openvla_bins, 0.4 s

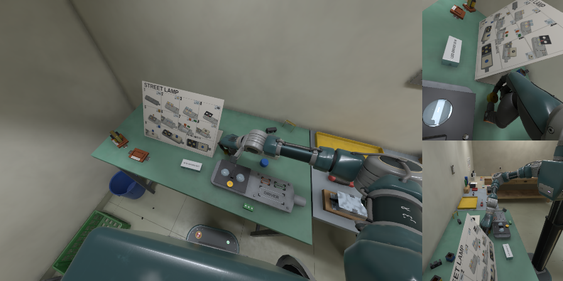R 77 60 708, -1 55 83, -71 -59 39, 10, tips 18 29 107, 18 63 108, 7 45 63, -10 42 56, -22 42 51. Base. Camera 1511, 0 -57 -82

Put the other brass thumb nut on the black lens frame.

137 132 103 127 98 84 0 128 128 128 128 128 128 128 128 128 127 130 127 128 128 128 128 128 128
